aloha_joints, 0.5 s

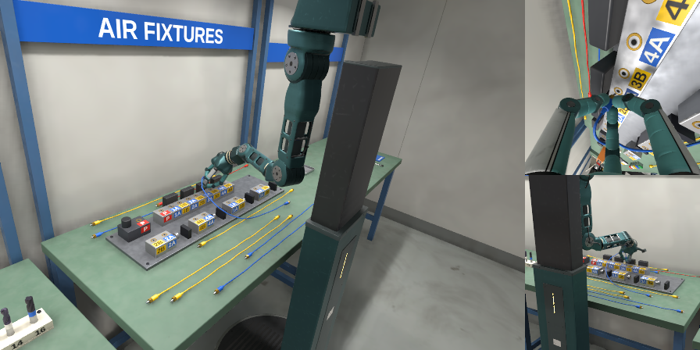R joints 21 -5 96 40 -39 165, 479 -32 94, 38 38 -84, -91 32 -27, 9, tips 0 -14 152, 8 4 150, -13 7 152. Torso joints 832. Base. Camera -395 875 730, 50 -76 -41, -80 -59 12
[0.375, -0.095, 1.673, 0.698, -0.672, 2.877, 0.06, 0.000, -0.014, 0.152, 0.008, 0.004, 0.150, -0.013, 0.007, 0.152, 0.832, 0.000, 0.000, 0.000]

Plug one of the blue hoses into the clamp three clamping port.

[0.382, -0.091, 1.630, 0.739, -0.655, 2.837, 0.00, 0.000, -0.011, 0.151, 0.008, 0.004, 0.150, -0.010, 0.005, 0.150, 0.832, 0.000, 0.000, 0.000]
